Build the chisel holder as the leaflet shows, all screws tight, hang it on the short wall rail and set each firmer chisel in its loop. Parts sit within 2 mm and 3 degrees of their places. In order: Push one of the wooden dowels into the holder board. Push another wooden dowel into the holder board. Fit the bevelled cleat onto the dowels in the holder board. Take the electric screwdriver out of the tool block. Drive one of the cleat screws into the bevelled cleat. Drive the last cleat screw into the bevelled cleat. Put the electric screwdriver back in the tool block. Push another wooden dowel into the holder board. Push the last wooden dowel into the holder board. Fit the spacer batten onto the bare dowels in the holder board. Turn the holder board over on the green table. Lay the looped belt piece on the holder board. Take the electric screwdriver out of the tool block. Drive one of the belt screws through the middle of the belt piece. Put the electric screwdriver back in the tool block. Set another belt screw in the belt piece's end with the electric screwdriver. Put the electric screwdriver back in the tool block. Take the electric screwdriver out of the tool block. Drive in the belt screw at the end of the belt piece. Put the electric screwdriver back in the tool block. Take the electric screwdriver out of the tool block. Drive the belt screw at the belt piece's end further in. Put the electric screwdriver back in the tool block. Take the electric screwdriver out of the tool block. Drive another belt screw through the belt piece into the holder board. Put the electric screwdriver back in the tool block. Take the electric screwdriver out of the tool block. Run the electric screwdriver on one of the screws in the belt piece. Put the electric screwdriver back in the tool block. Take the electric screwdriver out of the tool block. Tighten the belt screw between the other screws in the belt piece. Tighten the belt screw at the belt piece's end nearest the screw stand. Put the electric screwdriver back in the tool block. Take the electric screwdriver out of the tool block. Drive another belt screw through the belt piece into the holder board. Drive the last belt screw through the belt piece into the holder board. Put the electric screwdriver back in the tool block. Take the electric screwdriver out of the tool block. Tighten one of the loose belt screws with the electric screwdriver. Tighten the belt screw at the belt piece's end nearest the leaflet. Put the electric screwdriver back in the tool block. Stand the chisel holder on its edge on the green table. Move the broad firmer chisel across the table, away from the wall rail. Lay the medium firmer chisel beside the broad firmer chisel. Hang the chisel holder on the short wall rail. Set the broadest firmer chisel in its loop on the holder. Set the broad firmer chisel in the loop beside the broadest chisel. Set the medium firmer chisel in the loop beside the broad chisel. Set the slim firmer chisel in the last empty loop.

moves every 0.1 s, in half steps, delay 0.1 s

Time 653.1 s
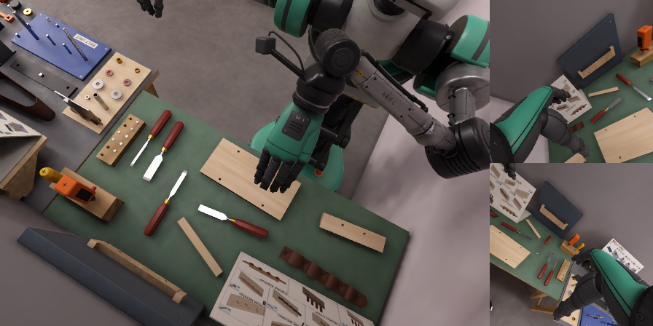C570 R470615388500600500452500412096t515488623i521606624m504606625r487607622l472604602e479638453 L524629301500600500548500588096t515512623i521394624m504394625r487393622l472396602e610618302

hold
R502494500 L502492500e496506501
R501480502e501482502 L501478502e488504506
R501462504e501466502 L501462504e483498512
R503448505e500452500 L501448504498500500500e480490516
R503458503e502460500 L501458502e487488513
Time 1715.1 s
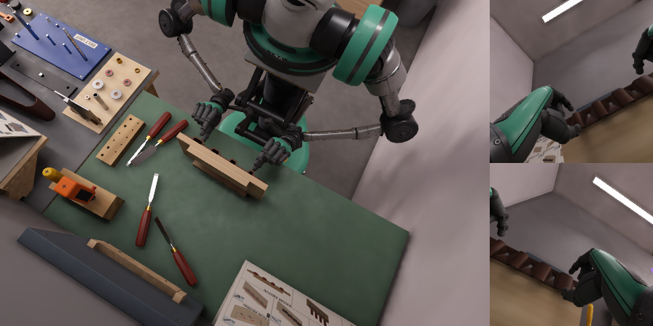C570 R481696342466501406500400499020t515523625i515571625m506544574r490540566l478539560e450703456 L521696319434501425500600501019t515477624i515429625m506456574r491460566l479461560e636702358

R499500496t500497500 L497500487505506497500i500497500
R499500496502502499500 L498500491
R497500495 L497500495
R497500495 L497500495
R497500495 L497498495
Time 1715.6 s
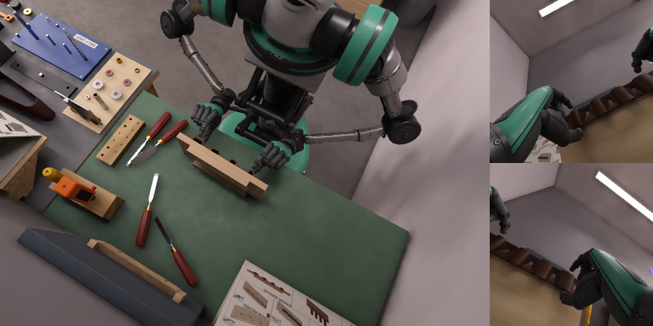C570 R480696340463504407498400497029t515516625i515577625m506544574r490540566l478539560e451704455 L520696316431504428502600504029t515483624i515423625m506456574r491460566l479461560e636701356

L497498495
R499498498
R499498498 L499500498
hold
hold
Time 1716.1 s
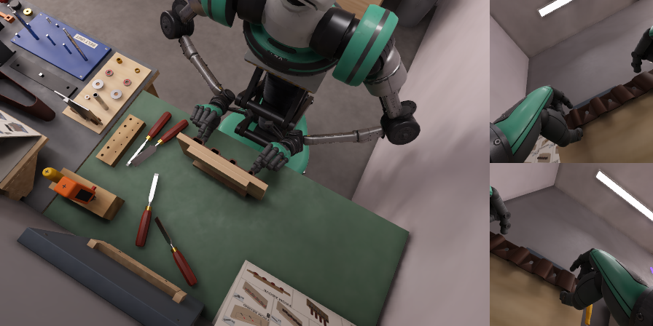C570 R480696340463504407498400497029t515516625i515577625m506544574r490540566l478539560e451704455 L519696315431504428502600504029t515483624i515423625m506456574r491460566l479461560e636701356

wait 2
R499500498 L499498498
R497500495 L497498493
R497500493 L498498491
R497500493 L498500491
R497500493 L496500491
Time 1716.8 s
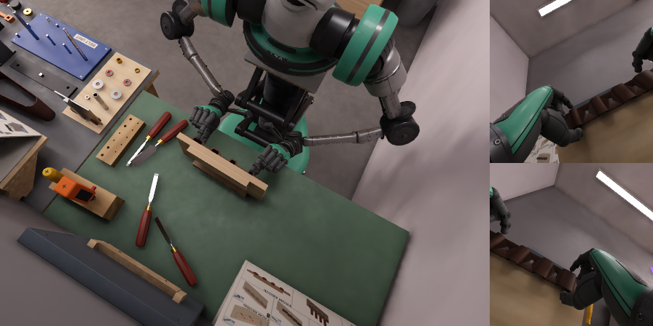C570 R479696338463504407498400497029t515516625i515577625m506544574r490540566l478539560e451704454 L519696314431504428502600504029t515483624i515423625m506456574r491460566l479461560e635701355

R497500493 L496500493
hold
L500500498
hold
hold
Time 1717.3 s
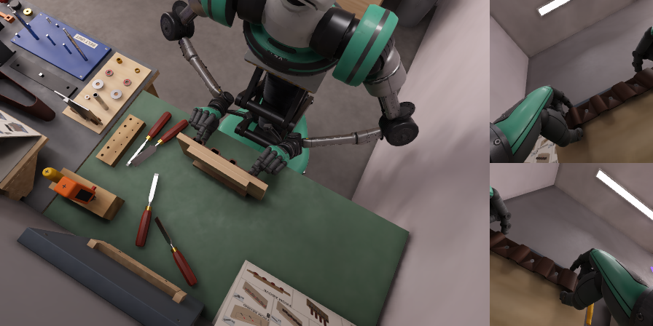C570 R479696337463504407498400497029t515516625i515577625m506544574r490540566l478539560e451705453 L518696313431504428502600504029t515483624i515423625m506456574r491460566l479461560e634701355

hold
hold
R499500498
R499500496 L498500501
R499500496
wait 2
Rt500504500i500498500 Lt500496500i500502500
Rt500506500i500496500 Lt500494500i500504500
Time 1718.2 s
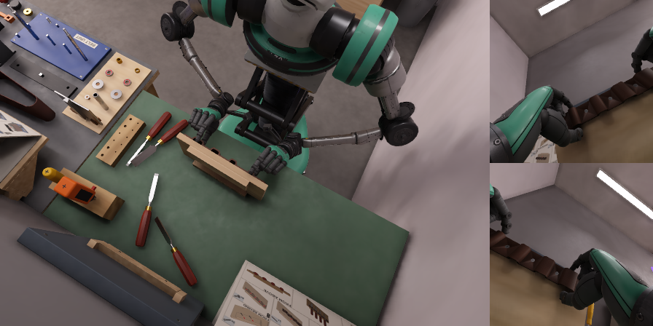C570 R479697337463504407498400497029t515516624i515577625m506544574r490540566l478539560e451705453 L518696313431504428502600504029t515483624i515423625m506456574r491460566l479461560e634702355

Rt500506500i500496500 Li500504500
Ri500496500 Li500504500
Rt500501500i500499500 Li500501500
Rt500505499i500494499m500500499r500501499l501501499 Lt500494499i500506499m500500499r500500498l500500499
Rt499500500i500499500m500500501r500501500l501500500 Lt500500499i499500500m501500500r499500500
Rt500504499i500496499m500500499r500500499 Lt500496499i500504499m500500499r499500500
Rt501508499i501492499m500500497r500500497l500500498 Lt500501500i500501500m500500501l501500500
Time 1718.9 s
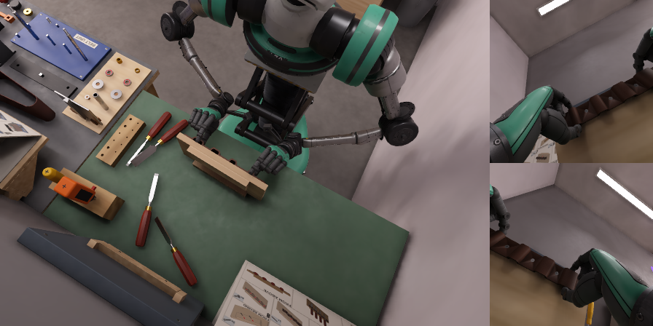C570 R479697337463504407498400497019t515524624i515573625m506544574r490540566l479539559e451705453 L518696313431504428502600504020t515477624i515428625m506456574r490460565l478461559e634701355

Rt501511498i501488498l501500497 Lt500498500i500503500
Rm500500497r500500497 Lt500493499i500506499m500500498r500499498l501500499
Rt500505499i500493499m500500497r499500497l501501497 Lt501488498i501510498m500500497r500500497l501500497
Rt500502500i500497500m500500497 Li501509498m500500497
Rt500503499i500501501m500500497r500500497l500500498 Lt501491499i501506499m500500497r500500497l501499497
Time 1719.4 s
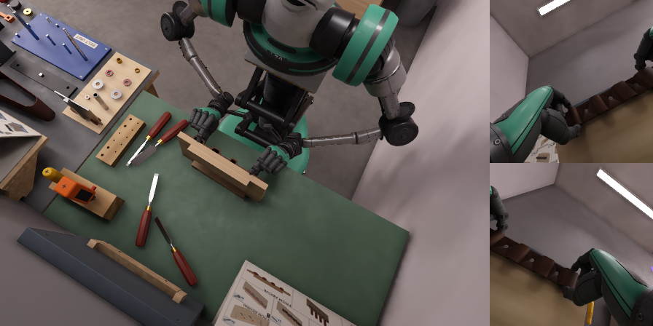C570 R479696337463504407497400496013t515526624i516564623m507544570r490540562l479539556e451705453 L518697313431504428502600504016t515475624i516433624m507456572r490460564l479461558e634701355

Rt500509499i499504502m499500497r500501498l500501498 Lt500496500i500502500m500500497r500500497
Rt500502499i499505501m499500499r500501500l500501500 Lt499508502i499492502m499500504r500500503l500500504
R500498500t500495500i499506501m500500506r500499506l501499505
R500496500m500500506r500499506 L500498498t499507501i499494501
Rt500497501m500500506r500500505l501499504
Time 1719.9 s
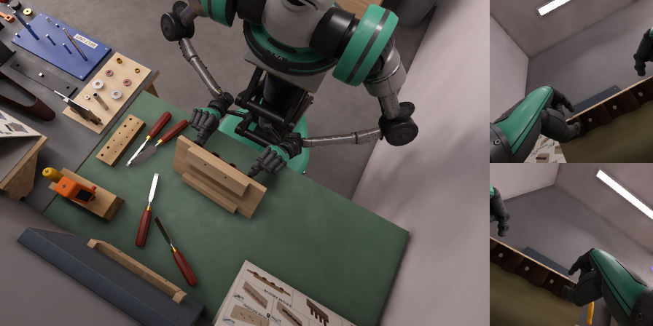C570 R479696337463504407498400497015t515526624i516568625m506544568r490540561l478540556e451705453 L518696313431504428502600504016t515475625i516431625m506457573r490460565l478461559e634702355

hold
L500498500
hold
hold
hold
hold
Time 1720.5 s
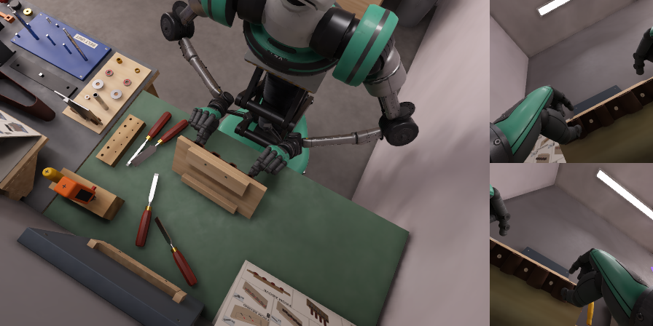C570 R479696337463504407498400497020t515522625i515571625m506544574r490540566l479539560e451705453 L518696313431504428502600504020t515477625i516429626m506456574r490460566l478461560e634701355

hold
hold
hold
hold
hold
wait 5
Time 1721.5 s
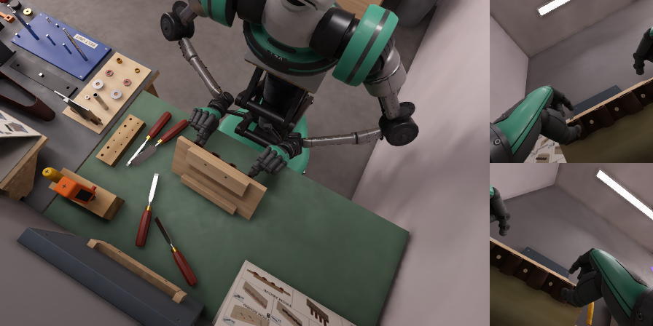C570 R479696337463504407498400497020t515522625i515571625m506544574r490540566l479539560e451705453 L518696313431504428502600504020t515477625i516429626m506456574r490460566l478461560e634701355

hold
hold
hold
hold
hold
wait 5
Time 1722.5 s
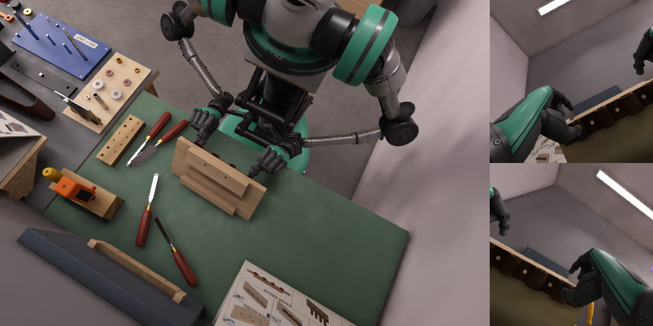C570 R479696337463504407498400497020t515522625i515571625m506544574r490540566l479539560e451705453 L518696313431504428502600504020t515477625i516429626m506456574r490460566l478461560e634701355

hold
hold
hold
hold
hold
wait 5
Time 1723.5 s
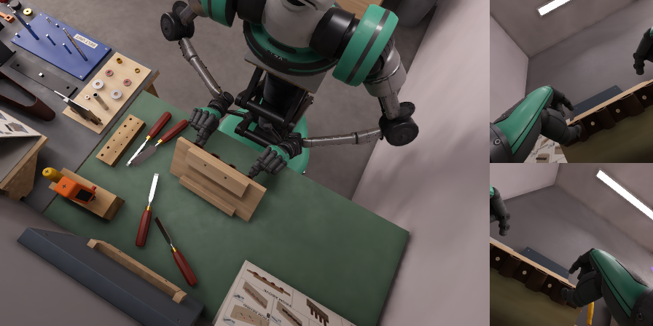C570 R479696337463504407498400497020t515523625i515571625m506544574r490540566l479539560e451705453 L518696313431504428502600504020t515477625i516429626m506456574r490460566l478461560e634701355

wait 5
R496494493 L496494493
R489488485 L491488486
R485482476 L487484476
R484482472 L484484472
R484484472 L484486472
R485488476 L485486474
